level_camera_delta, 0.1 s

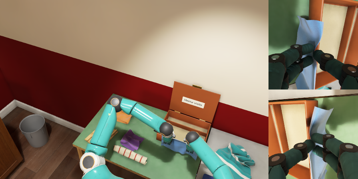R 342 1189 837, 19 88 43, -37 47 -80, 0, tips 0 -7 146, 12 5 147, -12 5 147. L 220 1189 895, 22 88 42, 37 -47 80, 0, tips 0 8 146, 12 -7 147, -12 -6 147. Base. Camera 1336, 0 66 75, 100 0 0

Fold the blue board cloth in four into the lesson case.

R497510488500500500501t500519490i500486493m500486493 L493510488500500500500t500481490i500514494m500516493 B500500500
